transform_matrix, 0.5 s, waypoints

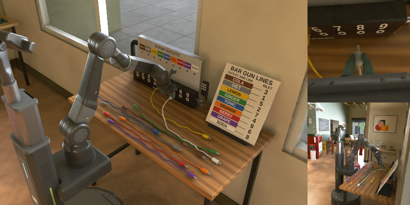R 653 -104 82, 50 3 -87, 4 -100 0, 16. Base. Camera -513 -1095 1061, 59 58 -56, 70 -72 0
matrix: 0.867 0.045 0.497 0.653 0.036 -0.999 0.027 -0.104 0.498 -0.005 -0.867 0.082; gripper: 0.016
base: 0.000 0.000 0.000

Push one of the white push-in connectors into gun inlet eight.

matrix: 0.868 -0.001 0.497 0.674 -0.003 -1.000 0.003 -0.111 0.497 -0.004 -0.868 0.061; gripper: 0.000
